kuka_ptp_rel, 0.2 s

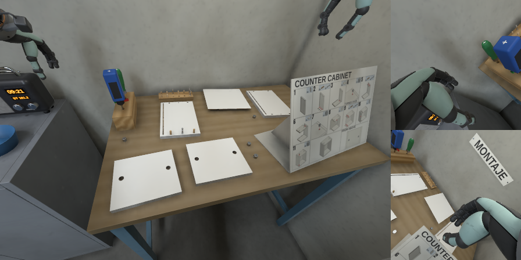R joints 123 95 -70 77 -113 112 148, 498 -424 383, 0 0 -100, 98 17 0, 24, tips 13 21 104, 18 57 105, 4 58 105. L joints 99 53 -48 56 98 -98 51, 702 274 252, 2 0 -100, -100 2 -2, 62, tips 13 -2 105, 18 -77 106, 3 -76 105. Torso joints 195. Base. Head -14 32. Camera 179 -23 440, 71 -20 -68, -24 -97 4

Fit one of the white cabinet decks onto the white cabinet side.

R: PTP_REL {A1 -0.16, A2 -0.02, A3 -0.04, A4 -0.27, A5 0.13, A6 -0.15, A7 -0.18}
L: PTP_REL {A1 0.13, A2 -0.26, A3 -0.08, A4 -0.29, A5 -0.11, A6 0.02, A7 -0.04}
L: GRIP(62.6)
SET_base({forward -12.9, left 54.2, turn_left -0.05})
